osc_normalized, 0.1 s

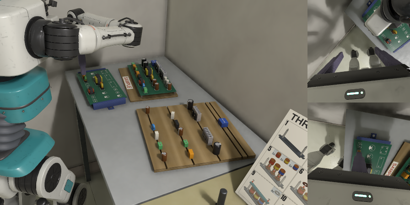R 459 -73 57, 0 0 -100, 60 -80 0, 0. L 345 22 175, 0 1 -100, 0 -100 -1, 128. Base. Camera -607 -643 643, 82 17 -54, 23 -97 3

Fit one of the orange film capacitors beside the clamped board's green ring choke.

[-0.006, -0.001, 0.038, 0.000, 0.000, 0.000, 1.00, 0.000, 0.000, 0.000, 0.000, 0.000, 0.000, -1.00, 0.000, 0.000, 0.000]
